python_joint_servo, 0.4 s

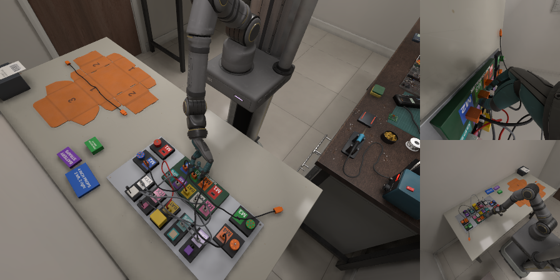R joints 0 43 15 116 -50 -35 -47, 516 207 41, 71 7 -70, -7 100 3, 12, tips 13 22 104, 13 57 105, 5 36 61. Torso joints 580. Base. Camera 748 437 696, -45 -36 -82, -67 74 5
arm.servo_j([-0.003, 0.758, 0.266, 2.017, -0.878, -0.602, -0.815])
arm.gripper.move(0.012)
arm.move_thumb(0.013, 0.022, 0.104)
arm.move_index(0.013, 0.057, 0.105)
arm.move_middle(0.005, 0.036, 0.061)
torso.move(0.580)
base.move(0.000, 0.000, 0.000)

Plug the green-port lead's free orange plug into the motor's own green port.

arm.servo_j([0.041, 0.516, 0.324, 2.253, -0.914, -0.608, -0.714])
arm.move_middle(0.005, 0.037, 0.062)
